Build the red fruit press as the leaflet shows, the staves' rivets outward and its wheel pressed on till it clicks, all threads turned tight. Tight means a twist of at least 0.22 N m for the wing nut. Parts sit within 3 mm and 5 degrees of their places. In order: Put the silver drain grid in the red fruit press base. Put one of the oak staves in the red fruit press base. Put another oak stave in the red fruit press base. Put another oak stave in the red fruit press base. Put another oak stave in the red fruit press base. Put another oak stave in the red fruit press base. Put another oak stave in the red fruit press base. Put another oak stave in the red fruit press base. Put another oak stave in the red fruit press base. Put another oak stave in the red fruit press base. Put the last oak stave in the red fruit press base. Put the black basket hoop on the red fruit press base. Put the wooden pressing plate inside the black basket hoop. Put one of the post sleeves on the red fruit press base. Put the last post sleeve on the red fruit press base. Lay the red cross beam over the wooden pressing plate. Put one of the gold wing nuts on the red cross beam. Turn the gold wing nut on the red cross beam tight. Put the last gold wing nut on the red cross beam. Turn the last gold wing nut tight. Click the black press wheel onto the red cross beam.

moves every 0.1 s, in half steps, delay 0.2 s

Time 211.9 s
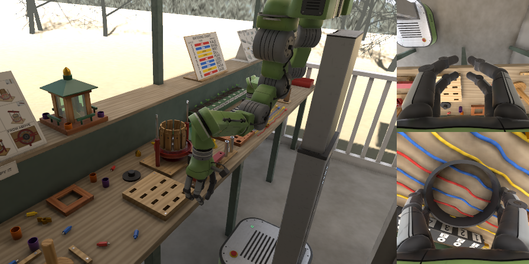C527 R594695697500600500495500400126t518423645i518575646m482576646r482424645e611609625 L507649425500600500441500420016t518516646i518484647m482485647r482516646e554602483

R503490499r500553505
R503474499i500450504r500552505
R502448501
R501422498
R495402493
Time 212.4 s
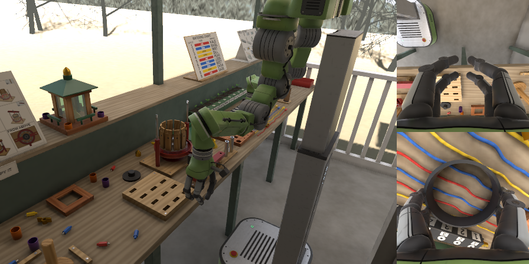C527 R595693697500600500495500400126t519426646i518572647m482573647r482427646e611609625 L507649425500600500441500420016t518516646i518484647m482485647r482516646e554602483

R483390484500498500500 L501500498
R468392470498494499500
R453402457498492499500
R442418447498490499500
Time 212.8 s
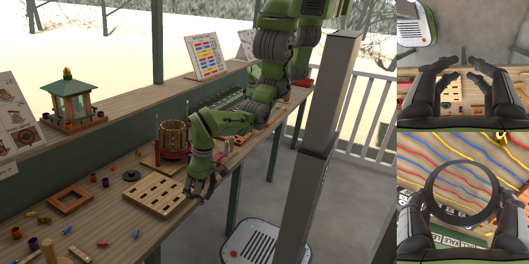C527 R593675696499600501495501400126t519426646i518572647m482572647r482426646e612607620 L507649425500600500441499420016t518516646i518484647m482485647r482516647e554602484

R436430441498488499500
R440444443498488499500
R452460454497490501500
R468482467497494501500
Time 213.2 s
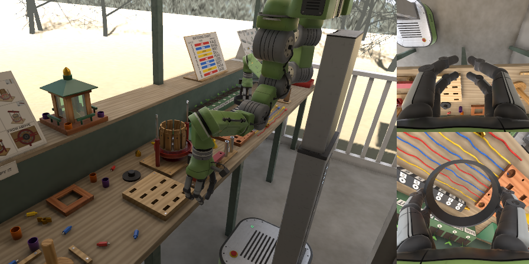C527 R580655684500600501503501400126t519426646i518572647m482572647r482426646e609604612 L507649425500600499441499420016t518516646i518484647m482485647r482516647e554602484

R483502482
R493512492
hold
hold
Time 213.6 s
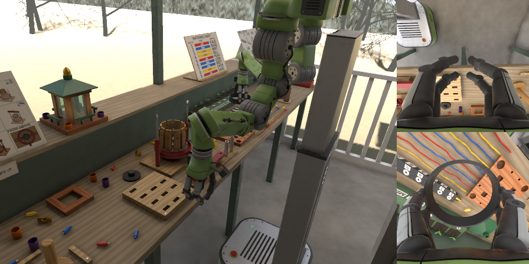C527 R574653678500600500507500400126t519426646i518572647m482572647r482426646e608604610 L507649425500600500441500420016t518516646i518484647m482485647r482516646e554602484

hold
R501498498500498500500 B500501500
B500505500
Rt498530506i501450505m501449505r501552505 B500514500
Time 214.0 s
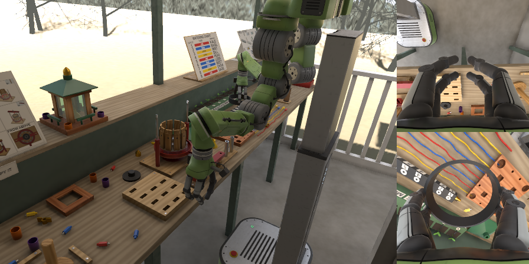C527 R574654678500600500507500400126t519426646i518572647m482572647r482426646e607604610 L507649425500600500441500420016t518516646i518484647m482485647r482516646e554602483

Ri501450505m501449505r501552505 B500525500
Ri501450505m501449505r501552505 B500535500
R497492489i501450504m501449505r501552505 B499543500
Ri501450505m501449505r501552505 B499550501
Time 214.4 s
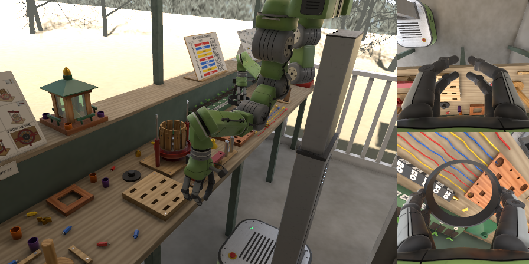C527 R571655675500600499507499400126t519426646i518572647m482572647r482426646e604604606 L505648421499600499441499420016t518516646i518484647m482485647r482516646e551602479

Ri501451505m501449505r501552505 B499556501
Ri501451505m501449505r501552505 B499560500
Ri501450505m501449505r501552505 B499562500
Ri501450505m501449505r501552505 B499562500
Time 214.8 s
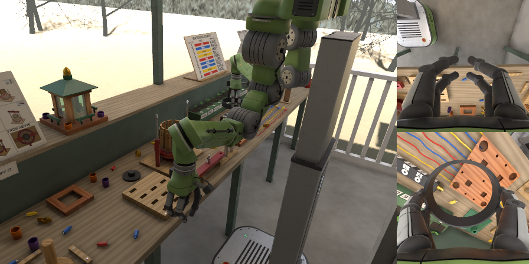C527 R559654656500600500508500400126t519426646i518572647m482572647r482426646e593604588 L493649403500600500441500419016t518516646i518484647m482485647r482516647e540602462

Ri501451505m501450505r501552505 B500560500
Ri501451505m501450505r501552505 B500557500
Ri502451505m502450505r501552505 B499552501
Ri502451505m502449505r502552505 B499545501
